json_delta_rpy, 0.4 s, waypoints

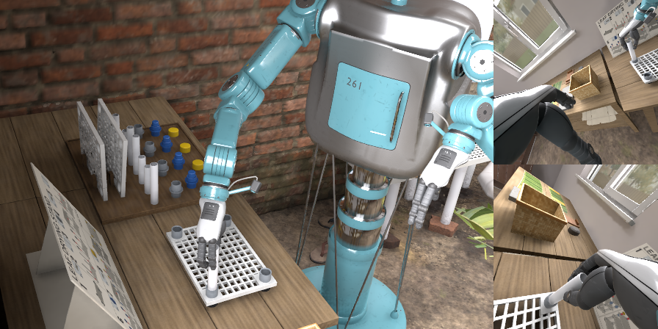R 642 -89 132, 1 7 -100, 94 33 3, 14, tips 15 31 125, 22 60 126, 4 58 125. L 387 272 310, 0 0 -100, -100 0 0, 96, tips 15 12 123, 21 -106 124, 4 -106 125. Base. Camera 1481 524 1037, -71 -46 -53, -58 81 7

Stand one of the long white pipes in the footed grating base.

{"right": {"position": {"x": 0.0, "y": -0.4, "z": -11.2}, "rotation": {"roll": 0.0, "pitch": 0.1, "yaw": 0.0}, "grip": 0.00, "thumb": {"thumb_x": 2.4, "thumb_y": 9.0, "thumb_z": -2.0}, "index": {"index_x": -0.8, "index_y": -8.5, "index_z": -2.8}, "middle": {"middle_x": 0.0, "middle_y": -2.5, "middle_z": -1.0}}, "left": {"position": {"x": 0.0, "y": 0.1, "z": 0.0}}, "base": {"forward": -0.1, "left": 0.3, "turn_left": 0.0}}
